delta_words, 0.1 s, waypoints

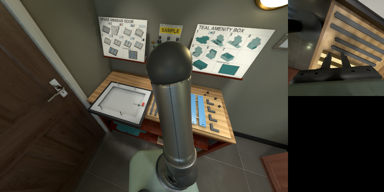R 179 604 417, 4 100 1, -22 0 97, 30. Base. Camera 697, 0 75 66, 100 0 0

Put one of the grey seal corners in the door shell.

R right 68 up 1 near 23 tipnear 5 ccw 15 tipleft 11 B500500500
